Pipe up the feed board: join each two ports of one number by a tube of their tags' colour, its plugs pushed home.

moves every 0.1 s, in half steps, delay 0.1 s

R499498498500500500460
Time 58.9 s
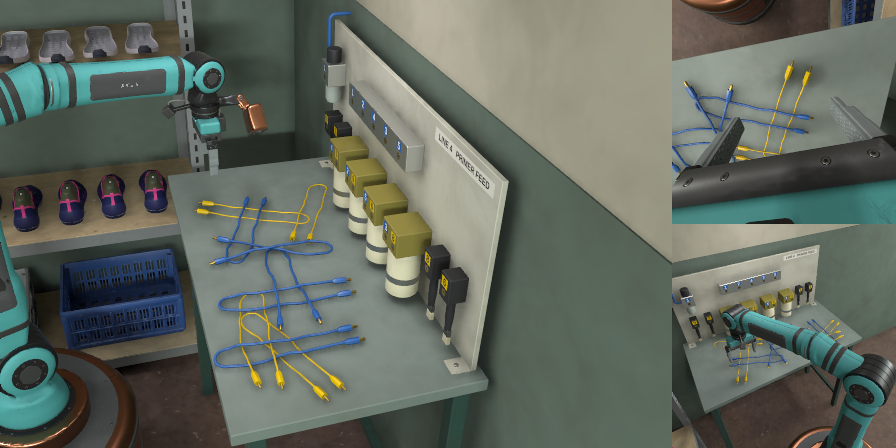C532 R426708652500600500465500594110

R503498497501504498460
R512498492503512495460
R537498483504530486460
R569498472506552476460
R599504459503570466500
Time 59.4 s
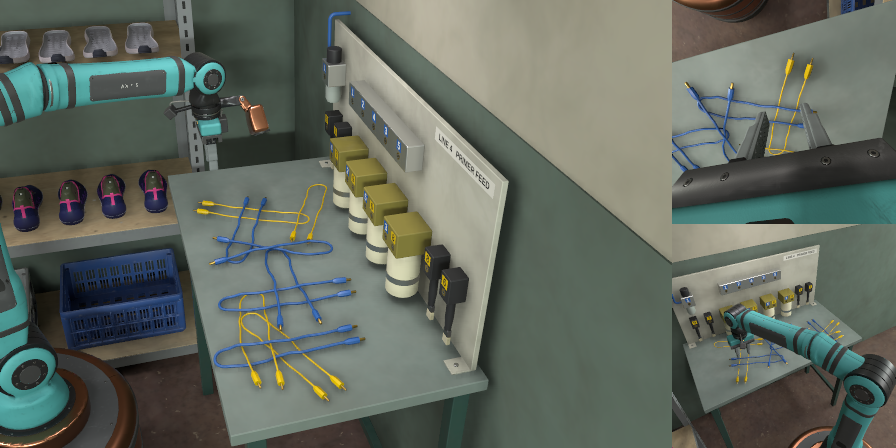C532 R429708650504600501474500597030

R619508451501582460500
R628514447497586459500
R632518446492586459500
R630524446487584460500
R629530449483584461500
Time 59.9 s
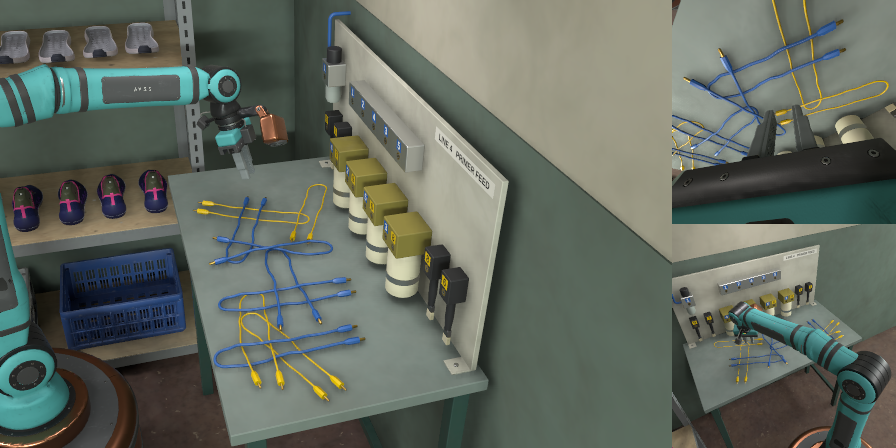C532 R454711641529595490531500595022

R623534450477582465500
R617540452474582468500
R610548454471580471500
R602556456470578475500
R585560463469572480500
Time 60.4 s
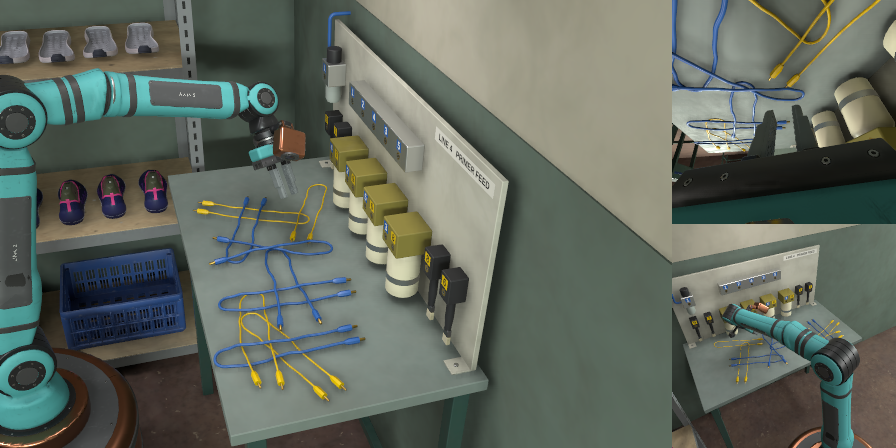C532 R479719631534583456579500561022

R565562471473562485500
R541556482476548490500
R522542490484532494500
R509526495491520496500
R501512498
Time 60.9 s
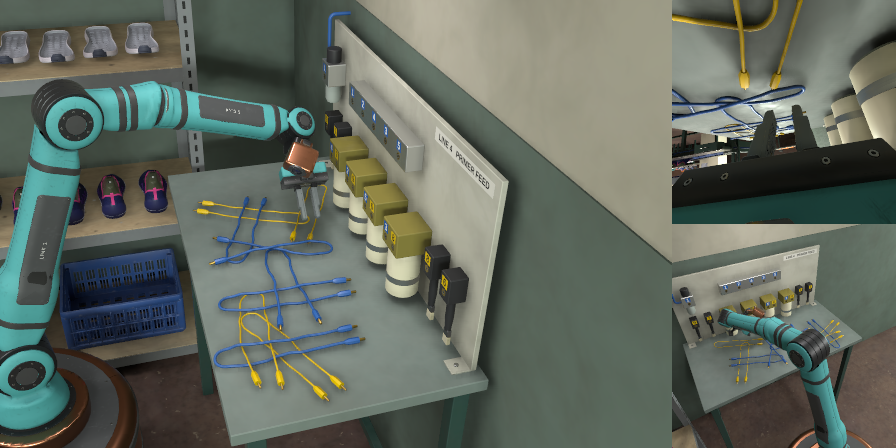C532 R490731626519571433596500528022

hold
hold
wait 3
R499496496
R499494496
hold
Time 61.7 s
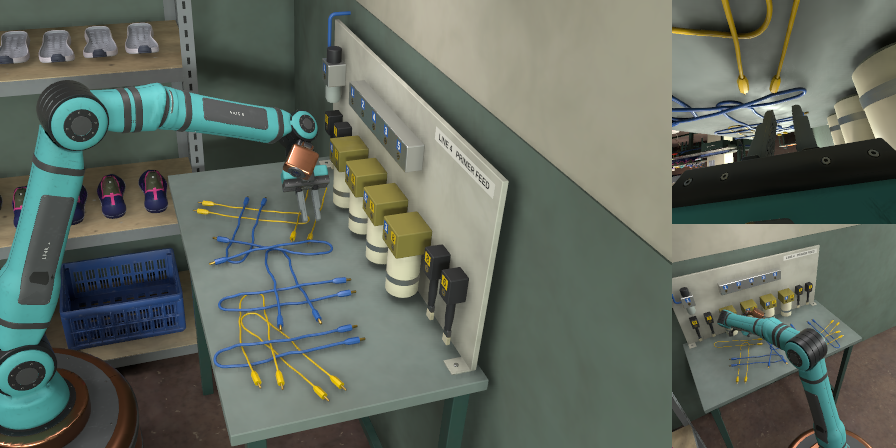C532 R490732626518571432597499525022

hold
hold
R498502499500500500507
R496518495
R495538491498500501500
R495550489
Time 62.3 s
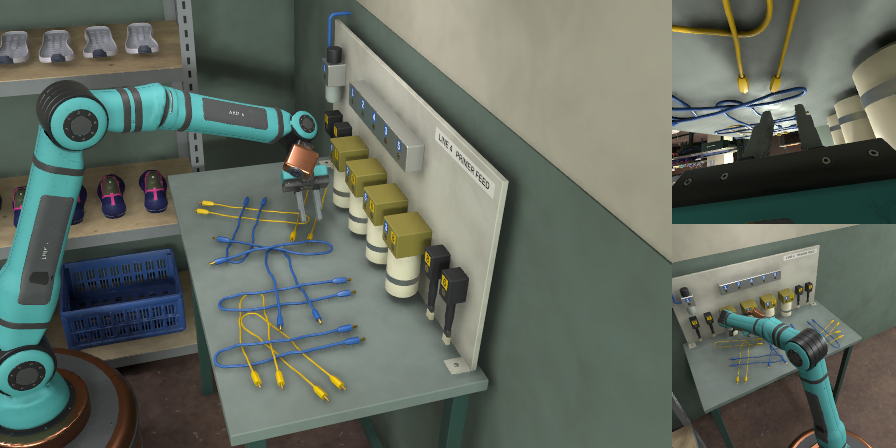C532 R490733626518571432597500525029

R495550491
R496540495
R497528497
hold
hold
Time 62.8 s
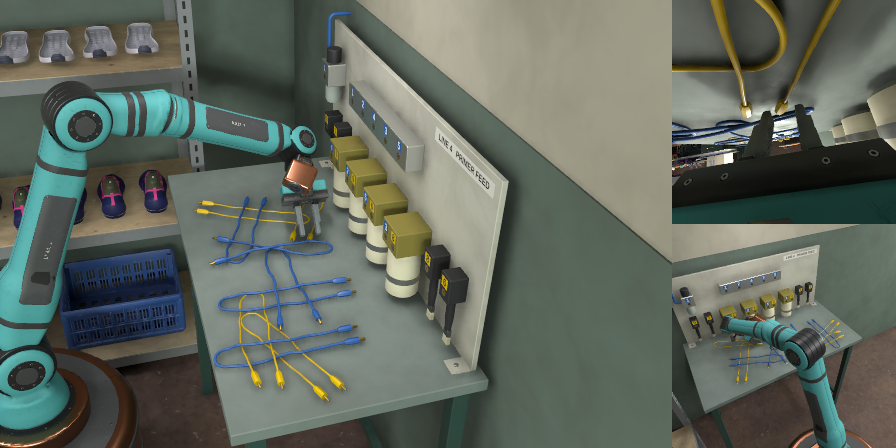C532 R489742625518570431597500525029

R499498498
R499498498500500500471
hold
hold
hold
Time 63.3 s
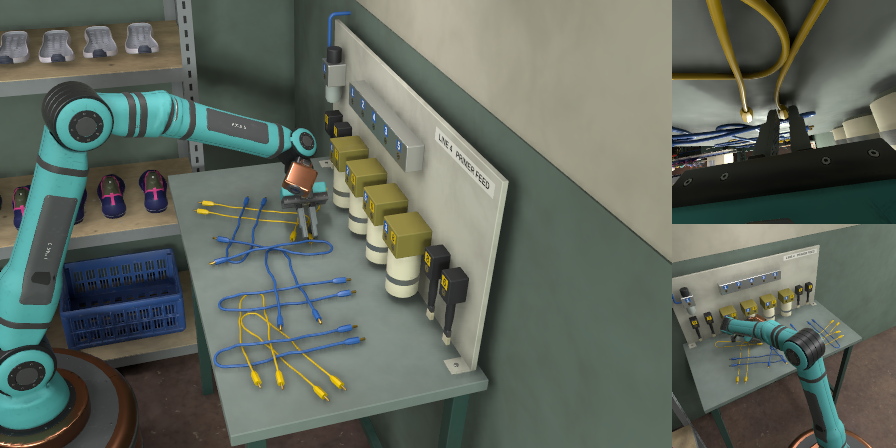C532 R489743624518570431597500525012

hold
hold
R489488491
R478476481502496501500
R456458463502484499500
R441444446502468499500
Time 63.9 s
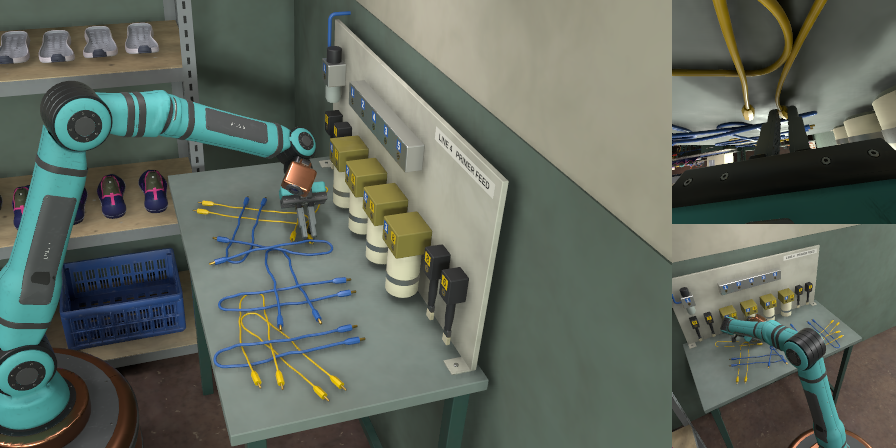C532 R488742624518570431597500525011

R434438438500450500500
R441438438500440500500
R456446446500434500500
R472450452502432499500
R488452460502432499500
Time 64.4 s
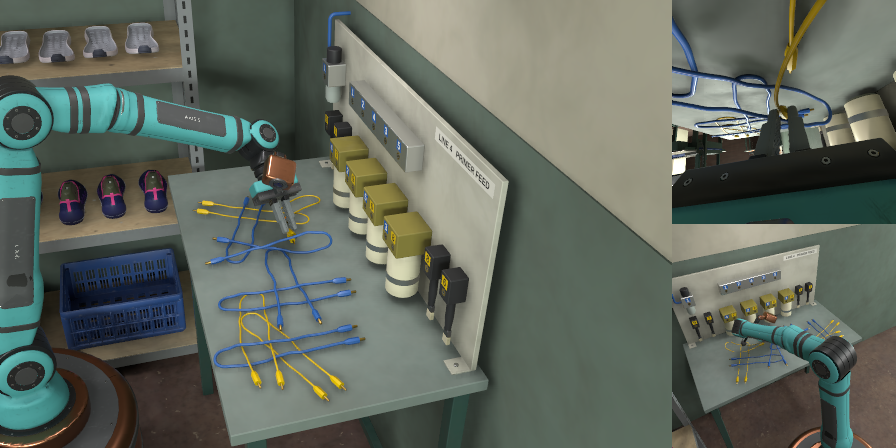C532 R477731612539571441583501555011

R501452468502432499500
R517452479499432498500
R529452485499432498500
R544452494502432499500
R554450501502432499500
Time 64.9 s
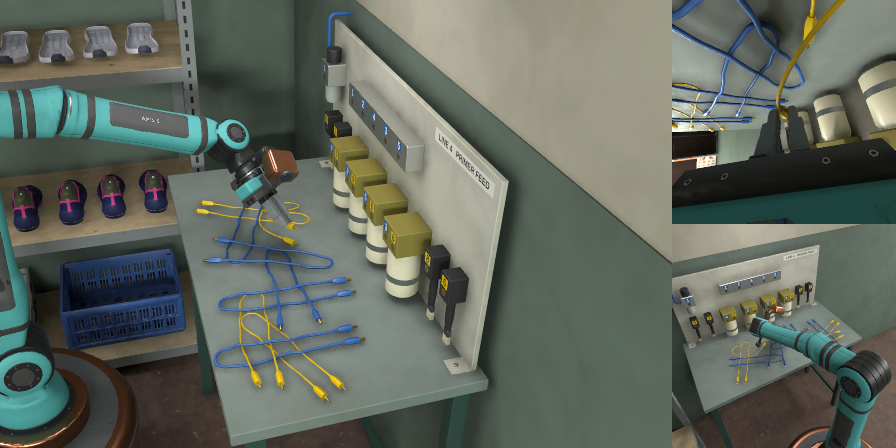C532 R478722606562571466547501588011

R568450514502432499500
R578450526502432499500
R587454544502434499500
R592458559501438498500
R583468572501446498500
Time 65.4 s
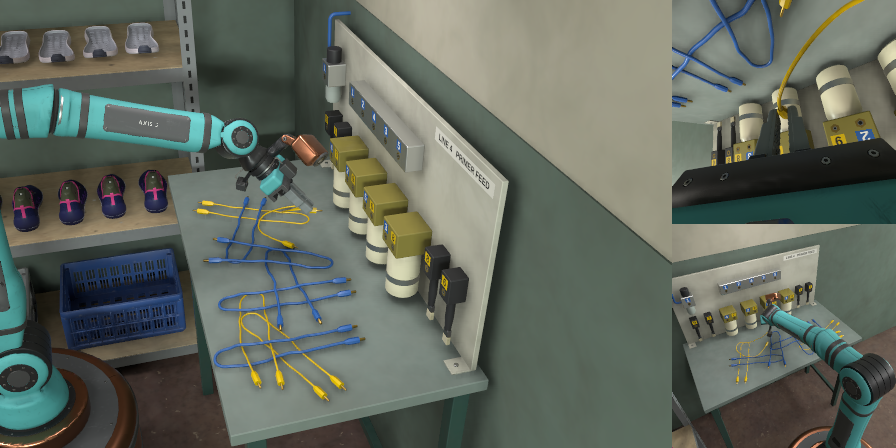C532 R491712609570572499500501600011

R569478576501458498500
R548488565502472499500
R529494550502482499500
R513498530
R504498513
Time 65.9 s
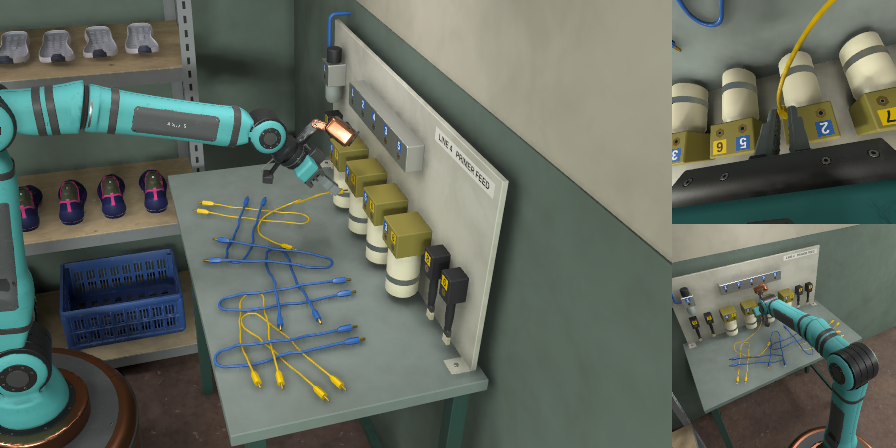C532 R505708623567571519472501596011

hold
hold
hold
R504498501
R511498503
R518498505
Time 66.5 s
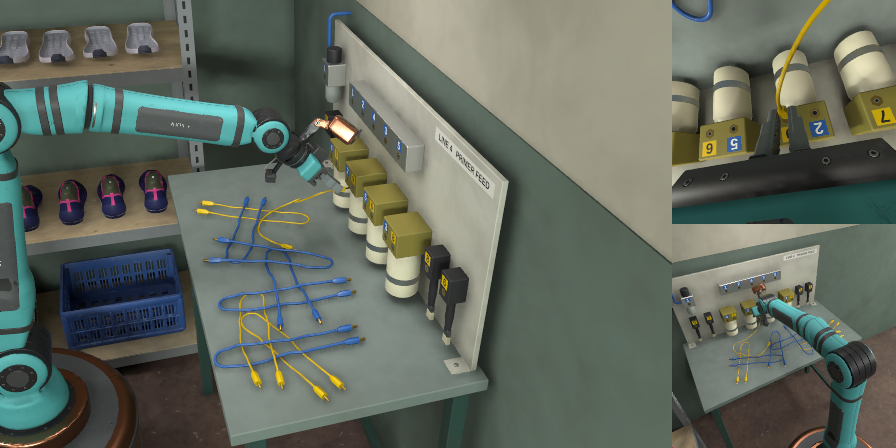C532 R506708624567571521470500595011

R521498507
R523498508501500498500
R527500509503500495500
R532502510
R530502510502500493500
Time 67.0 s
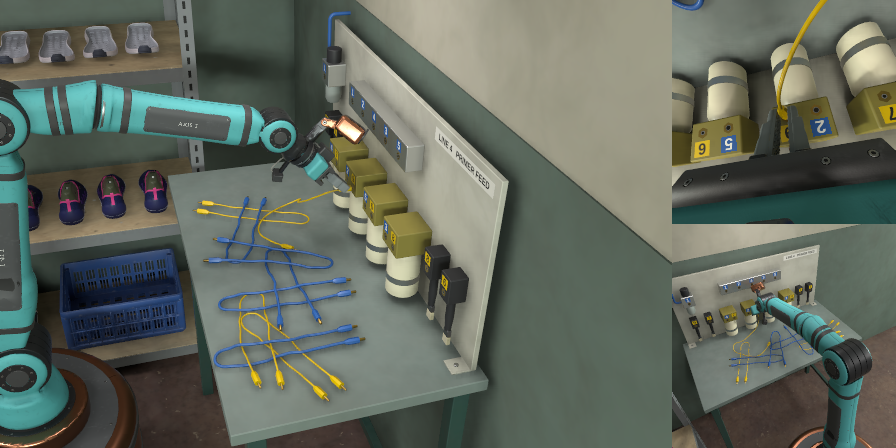C532 R510708626567571521471500596011

R530504510
hold
hold
R518502505
R509500502501500498500
R498496499500500500500
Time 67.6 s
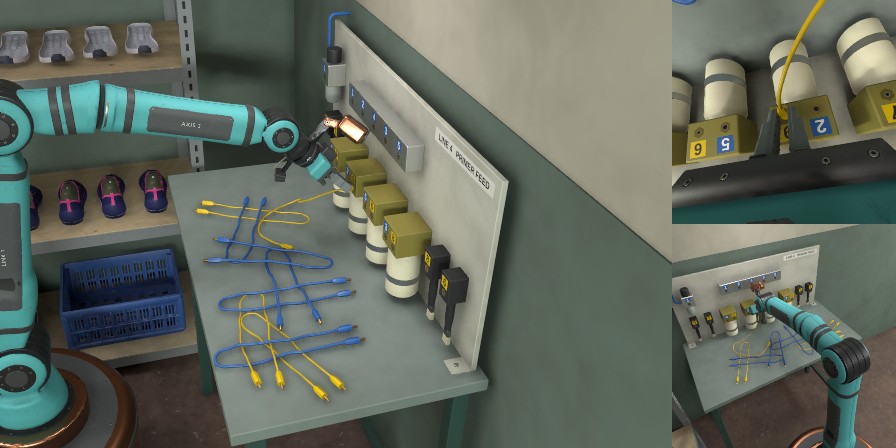C532 R511708626567571521470500596011

R496496499
R496496499500500500500
R498496499
hold
hold
R498496499500500500511
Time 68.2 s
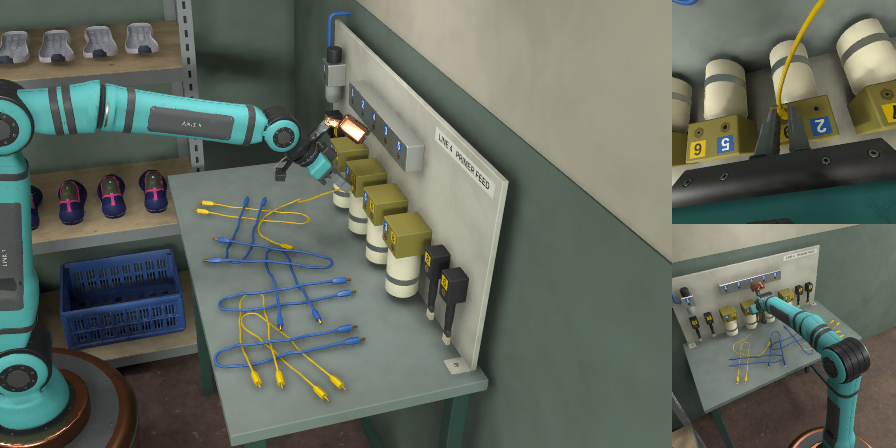C532 R511708626567571521470500596011

hold
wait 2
R498496499
R491484498
R482468495
R464440490500504500500
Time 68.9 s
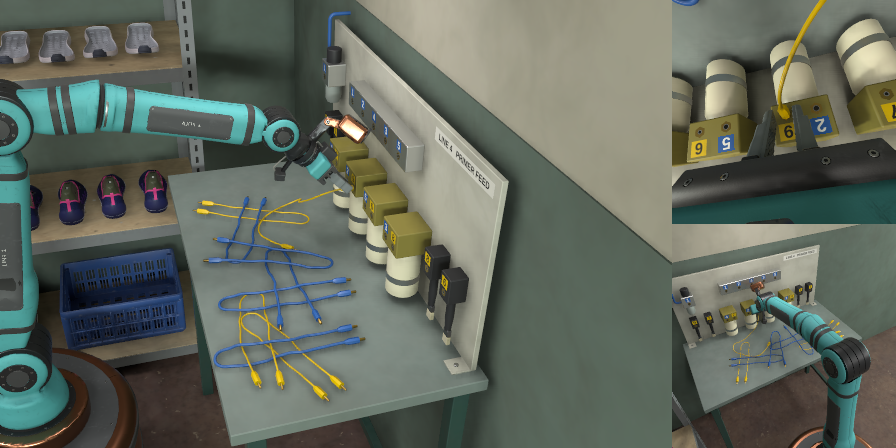C532 R511708626567572521470500596022

R446424484500510500500
R422432481500524500500
R404458477499536498500
R398508479499548498500
R401552480499556498500
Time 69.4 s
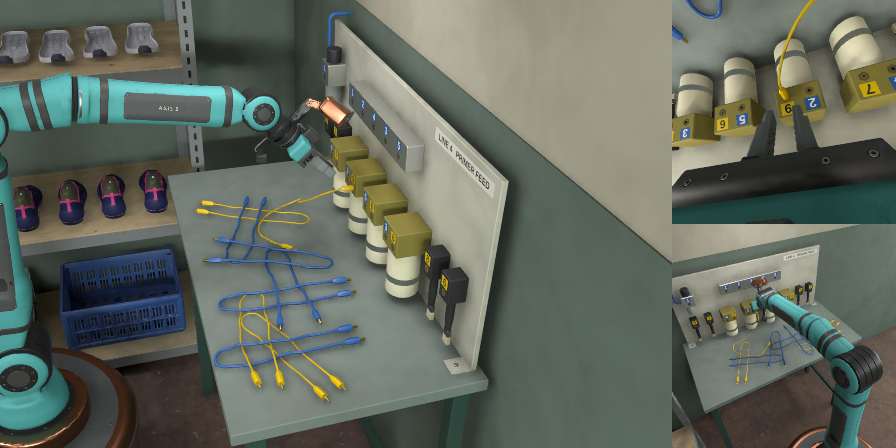C532 R501697623568572516478500597022

R408586485500560500500
R415604487500560500500
R420612490500560500500
R426614490498558501500
R441608492498552501500
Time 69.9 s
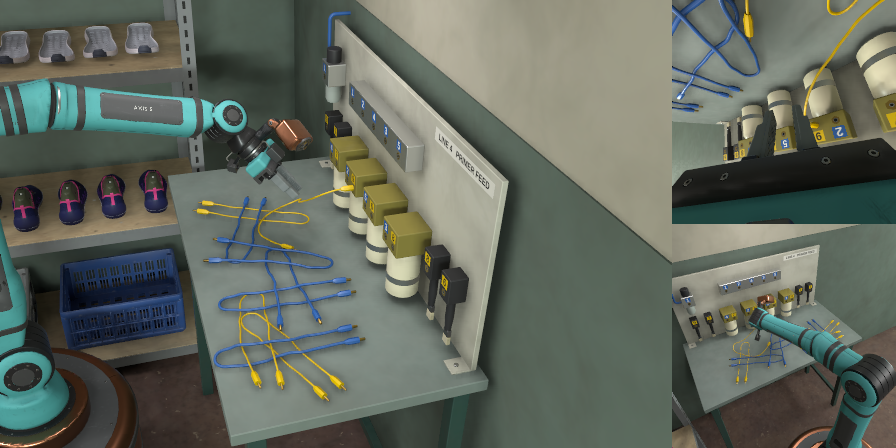C532 R480712620569571486521499598022

R457596494499542502500
R476574494501530502500
R487550498501518502500
R493526498
hold
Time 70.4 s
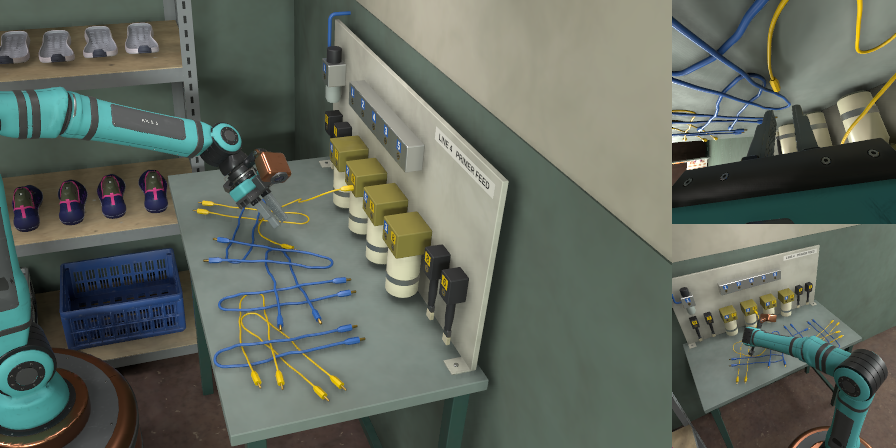C532 R472731619562571466548500588022

hold
hold
hold
R498520501
R498540501
R496554501
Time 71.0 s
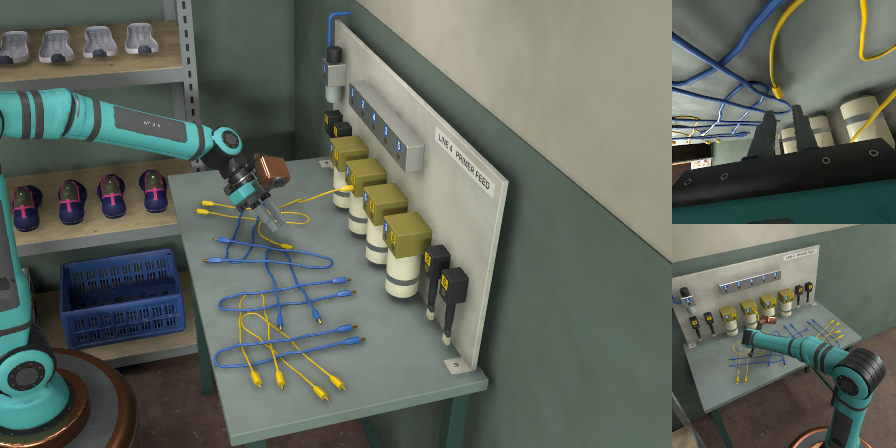C532 R471734619561571466549500587022

R496550501
R496538499
R497526497500500500522
R497514490
R497506482500502500512
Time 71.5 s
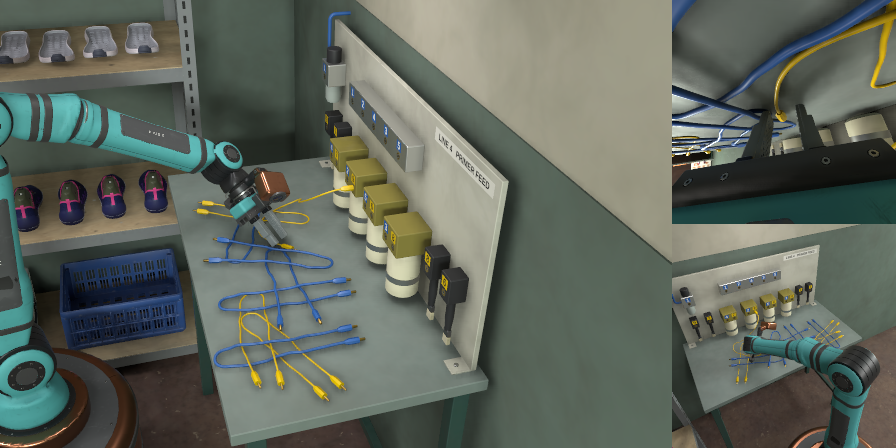C532 R471743619561571466549500587041

R506502476
R520502476500500500482
R531500479
R534500482
R525500487
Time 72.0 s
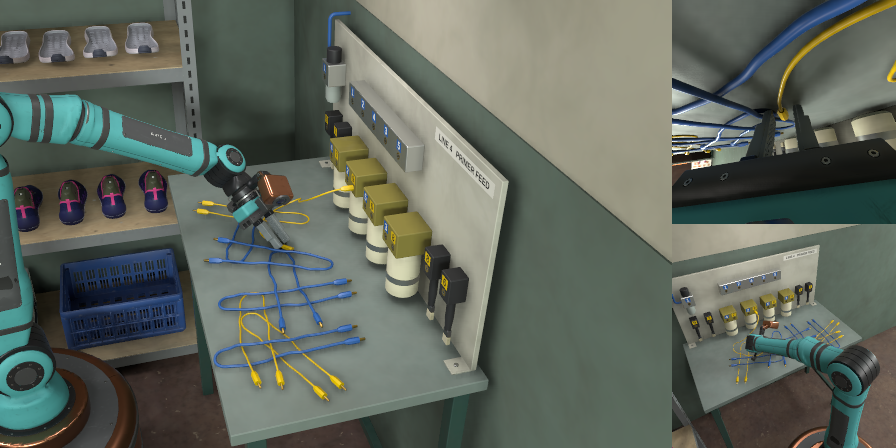C532 R474743615561571465549500587024

hold
hold
hold
hold
hold
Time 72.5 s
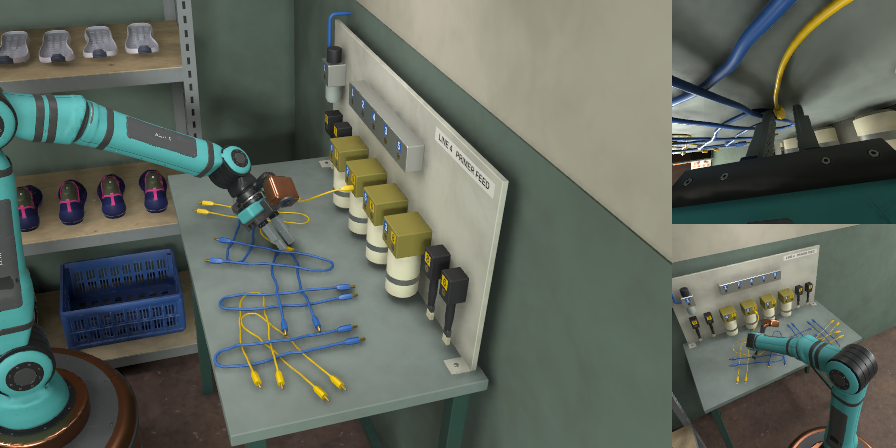C532 R476743614561571465549501587024

hold
R500500492502508499497
R501502487499512498476
R500502485499512498500
hold
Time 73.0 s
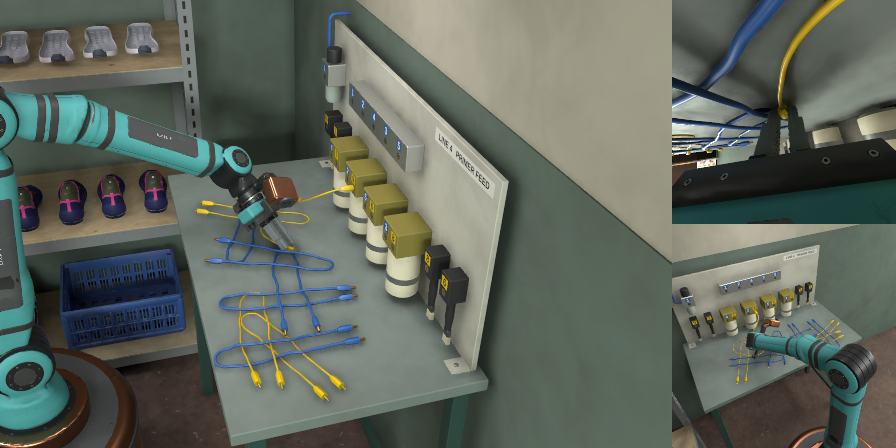C532 R476743613560571463553500585011

hold
hold
hold
hold
R501500496500502500510
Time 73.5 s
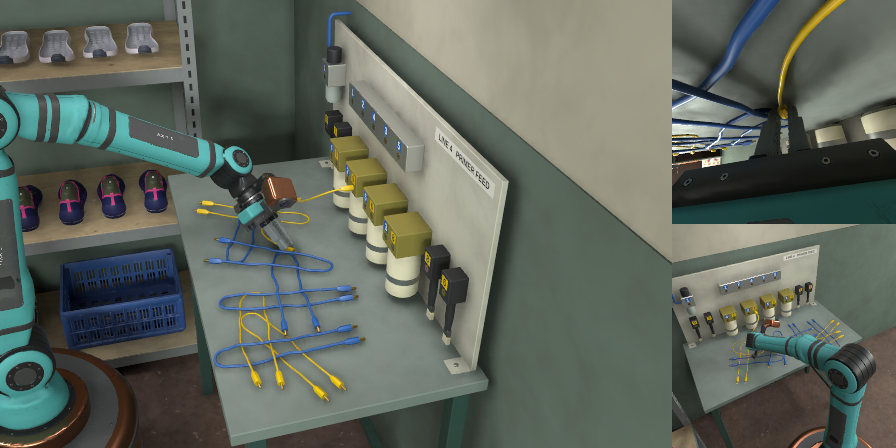C532 R476743613560570462554500584011

R501500496500502500509
hold
R499500498
hold
R501500498
R503500497
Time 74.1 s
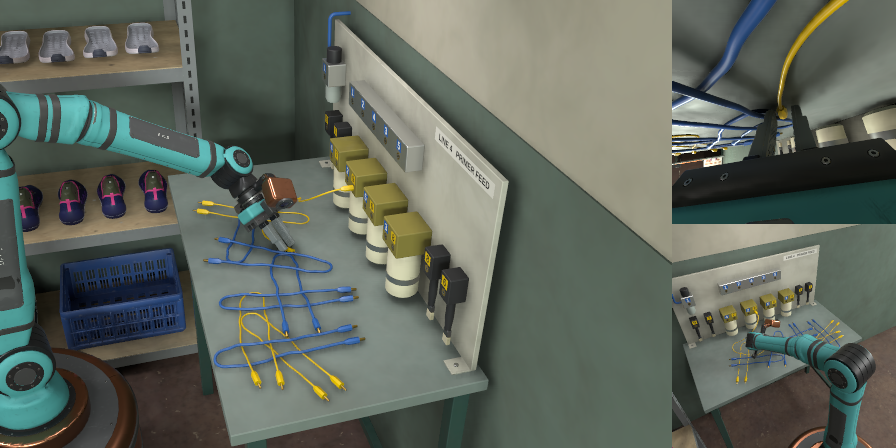C532 R476743612560570461555500584020

R505500496
R505500496
hold
hold
R501500498
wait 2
R501488498500498500503
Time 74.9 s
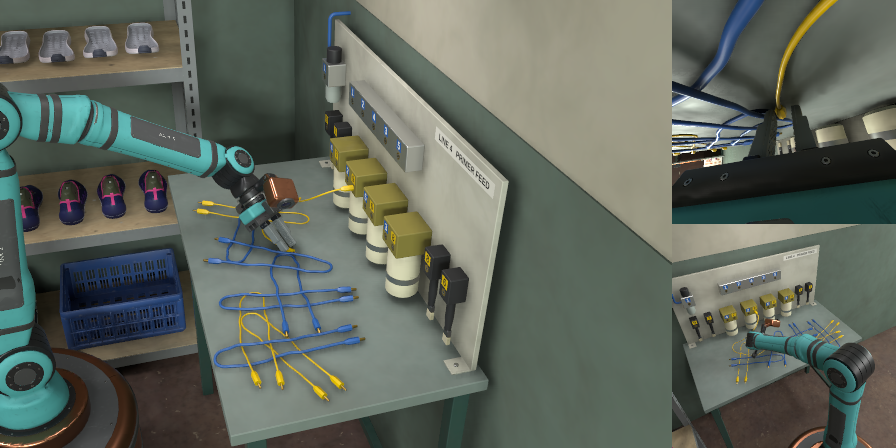C532 R477743612559570461555500584020

R501474498
R499448498500500500500
R497428497502502501500
R495436497503510503500
R495456495506516507500
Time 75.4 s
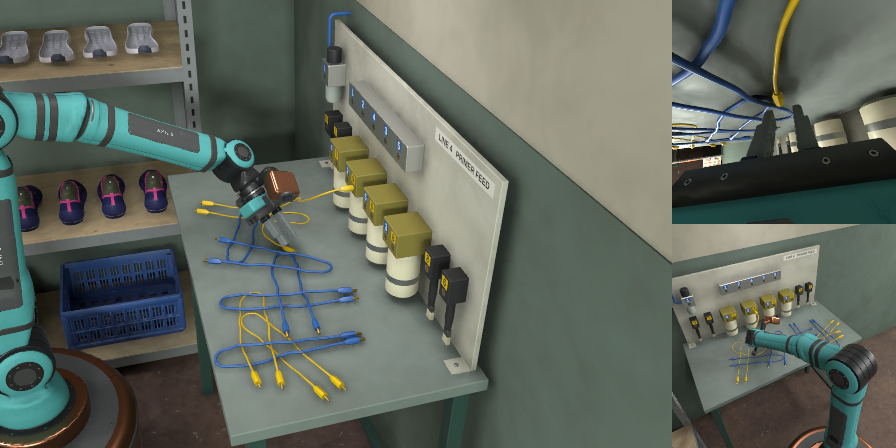C532 R477737612559570461555500584023

R495486497504518507500
R495498497504514505500
R496502499
hold
hold
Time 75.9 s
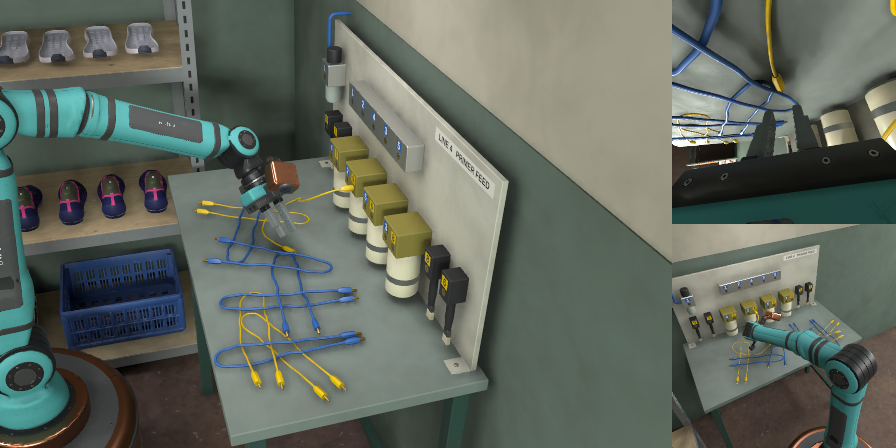C532 R477732612553574458563500578023

R499498498
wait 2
R494496502500502500486
R490498507499504498500
R482508511497506497500
R477520515496508495500
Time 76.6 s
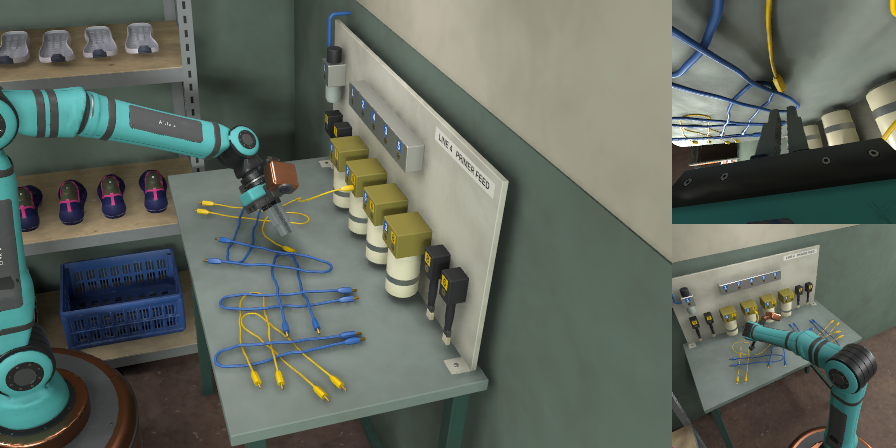C532 R476732612552574457563500577008

R477530515496508495500
R481532514497506497500
R488526508498504499500
hold
R498516499
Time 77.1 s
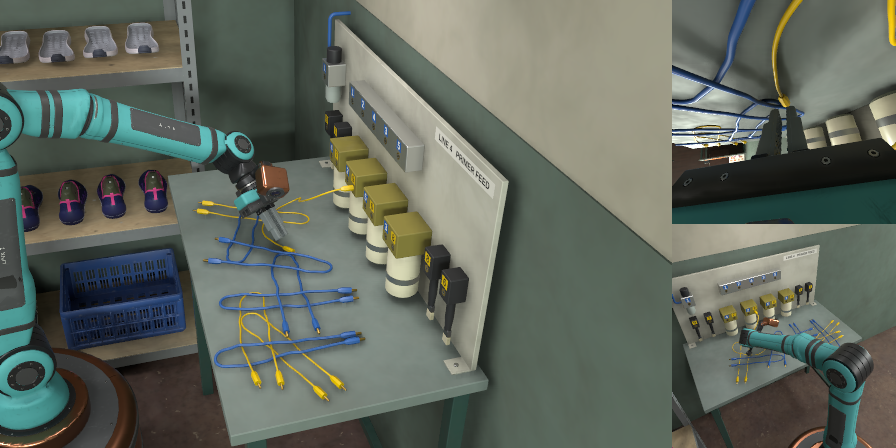C532 R472738615552571453567500574008

R498524499
R499528498
R498524499
R498512499
R498504499500500500540
